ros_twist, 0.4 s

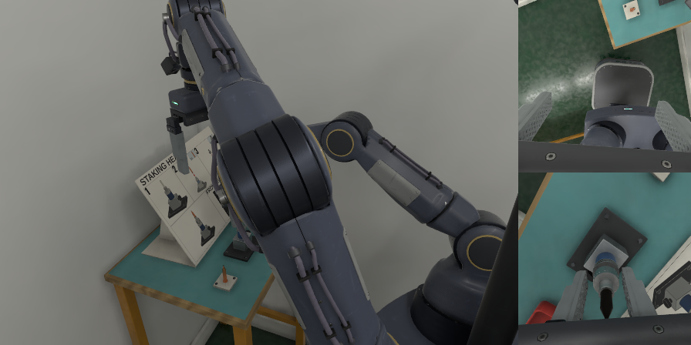R 626 -35 102, 0 0 -100, 43 90 0, 36. L 409 177 465, 0 0 -100, 0 -100 0, 110. Base. Camera -82 493 736, 67 -57 -47, -67 -74 -5

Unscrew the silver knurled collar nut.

right_twist: {linear: {x: 0.000, y: 0.002, z: 0.000}, angular: {x: 0.00, y: 0.01, z: -2.02}}
right_gripper: {position: 0.036}
left_twist: {linear: {x: 0.000, y: 0.000, z: 0.000}, angular: {x: 0.00, y: 0.00, z: 0.00}}
left_gripper: {position: 0.110}
cmd_vel: {linear: {x: 0.000, y: 0.000}, angular: {z: 0.000}}
